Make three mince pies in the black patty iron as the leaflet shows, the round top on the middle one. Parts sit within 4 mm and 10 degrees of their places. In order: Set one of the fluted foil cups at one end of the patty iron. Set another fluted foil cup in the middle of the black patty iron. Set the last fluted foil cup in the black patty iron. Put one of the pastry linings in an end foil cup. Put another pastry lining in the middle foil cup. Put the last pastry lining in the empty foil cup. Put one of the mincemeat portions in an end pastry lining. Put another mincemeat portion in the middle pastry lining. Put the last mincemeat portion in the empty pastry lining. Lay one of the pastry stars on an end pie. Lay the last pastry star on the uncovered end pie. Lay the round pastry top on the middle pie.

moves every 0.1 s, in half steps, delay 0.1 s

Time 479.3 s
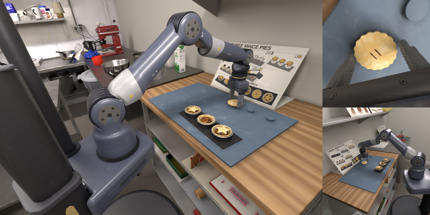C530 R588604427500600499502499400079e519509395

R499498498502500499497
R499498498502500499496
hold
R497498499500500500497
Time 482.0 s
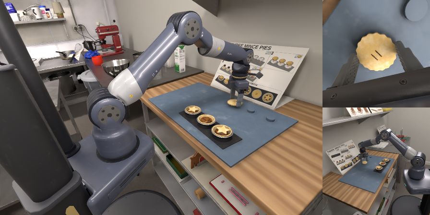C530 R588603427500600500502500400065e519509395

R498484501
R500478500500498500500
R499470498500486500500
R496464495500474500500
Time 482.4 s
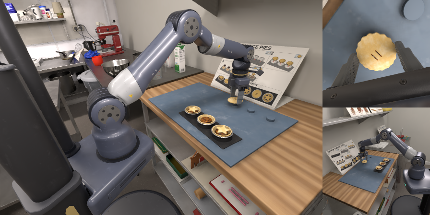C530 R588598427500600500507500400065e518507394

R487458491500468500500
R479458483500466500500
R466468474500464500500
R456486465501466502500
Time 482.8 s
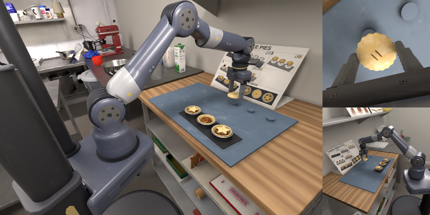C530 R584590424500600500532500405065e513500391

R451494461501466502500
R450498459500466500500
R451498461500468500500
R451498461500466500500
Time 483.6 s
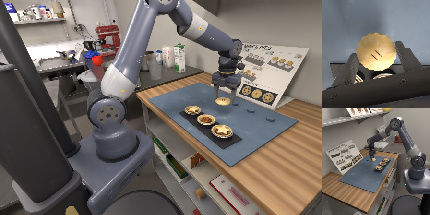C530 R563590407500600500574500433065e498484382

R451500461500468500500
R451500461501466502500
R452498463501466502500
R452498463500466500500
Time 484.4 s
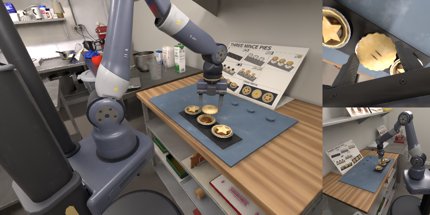C530 R545590393500600501597500475065e486476374

R482500484498466501500
R489500490500468500500
R496498495500482500500
hold
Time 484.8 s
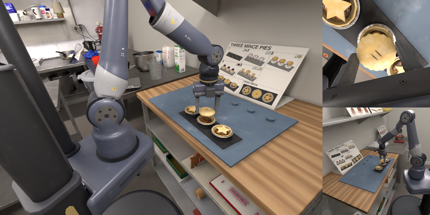C530 R541590390500600500600500498065e482474372

hold
R498500501500500500500
R498502501
R500510500500498500500
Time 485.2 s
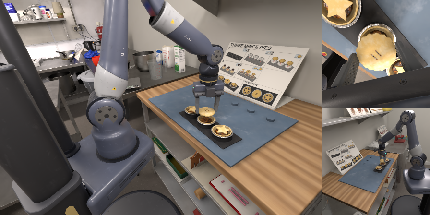C530 R541590390500600500600500499065e482474372

R500520500
R500530500500498500500
R500534500
R500526500502498499500
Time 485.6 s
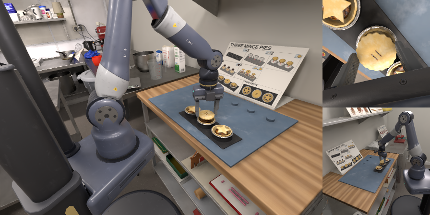C530 R541596391500600500600500501065e486476373

R500514500
R497508499
R498504501500500500511
R500500500
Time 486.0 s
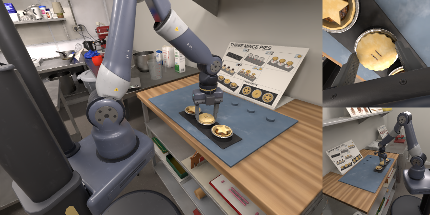C530 R541598391500600500600500501070e488476374

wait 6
R500500500
hold
hold
R500492500
R498480501
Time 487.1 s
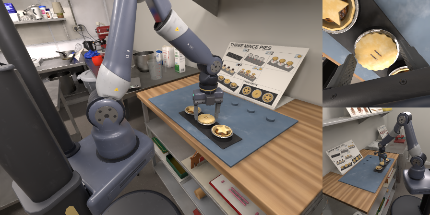C530 R541598391500600500600500501076e488476374

R497460499500504500500
R493442494500508500534
R477426484500512500500
R460418474500514500500
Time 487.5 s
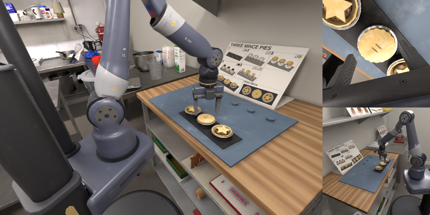C530 R540588390500600500600500497085e478472370

R451418470500514500500
R454430471498514501500
R466448478498514501500
R478468486501514502500
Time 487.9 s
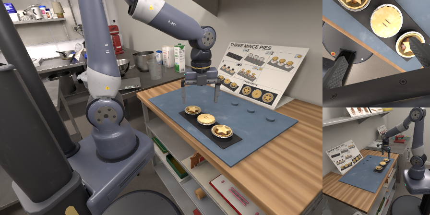C530 R530572384501600500599499487110e461468364

R490486492
R497496497
R500500500498500501500
hold
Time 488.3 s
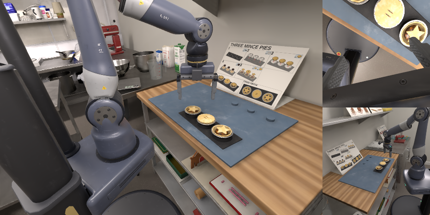C530 R528569383500600500598500482110e458468364

hold
hold
hold
hold
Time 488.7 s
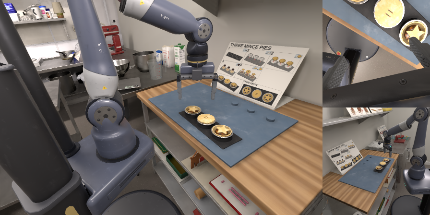C530 R528569383500600500598500482110e459468364

hold
hold
hold
hold
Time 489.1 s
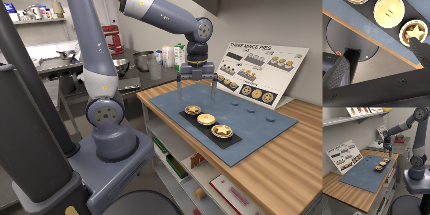C530 R528569383500600500598500482110e459468364

hold
hold
hold
hold
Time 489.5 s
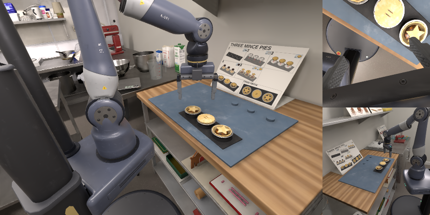C530 R528569383500600500598500482110e459468364

done
